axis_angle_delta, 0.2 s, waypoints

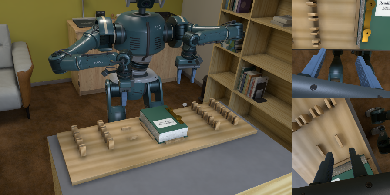R 407 -194 990, 1 -1 -100, -99 16 -1, 31. L 371 129 1047, 1 1 -100, -11 -99 -1, 60. Base. Camera 1456 -485 1609, -82 31 -48, 32 94 6

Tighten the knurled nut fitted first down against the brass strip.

right position: 0.0 0.0 0.0
left position: -0.6 0.4 0.2; rotation: 0.36 0.93 0.07 0.4
base: 0.0 0.0 0.0
